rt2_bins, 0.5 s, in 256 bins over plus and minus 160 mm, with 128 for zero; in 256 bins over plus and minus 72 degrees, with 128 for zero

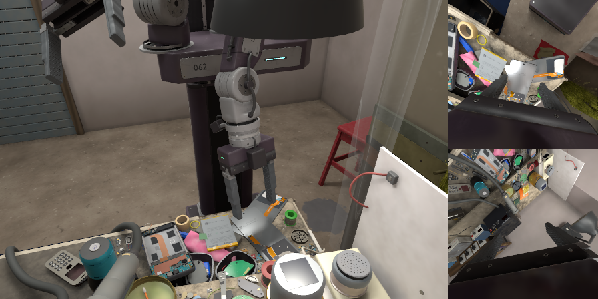R 423 -327 394, 86 6 -51, 20 88 43, 110. L 449 -64 53, 24 7 -97, -30 95 0, 80. Camera 909 -226 504, -83 18 -53, 24 97 -4

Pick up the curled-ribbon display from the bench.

0 128 128 128 128 128 128 0 134 127 110 128 128 128 70
